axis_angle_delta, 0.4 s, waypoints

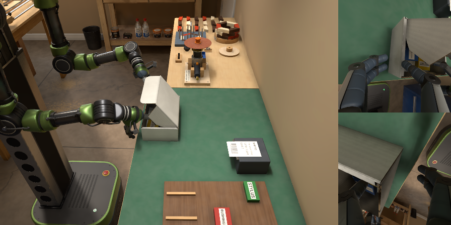R 488 -87 19, 26 36 -90, -89 -28 -37, 100, tips 0 -59 146, 12 58 147, -12 58 147. L 519 106 76, 50 -38 -77, 0 -90 44, 30, tips 0 24 146, 12 -23 146, -12 -23 146. Base. Camera 674 -935 813, -6 77 -64, 100 6 -3

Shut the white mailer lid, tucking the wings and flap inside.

right position: -1.3 -0.5 0.5; rotation: -0.34 0.94 -0.04 1.1; gripper: 9.9; thumb: 0.0 0.1 0.0; index: 0.0 0.0 0.0; middle: 0.0 0.0 0.0
left position: 0.1 0.0 -0.4; rotation: 0.67 0.73 -0.14 0.5; gripper: 2.8; thumb: 0.0 -0.3 0.0; index: 0.0 0.0 0.0; middle: 0.0 0.0 0.0
base: 0.0 0.0 0.0
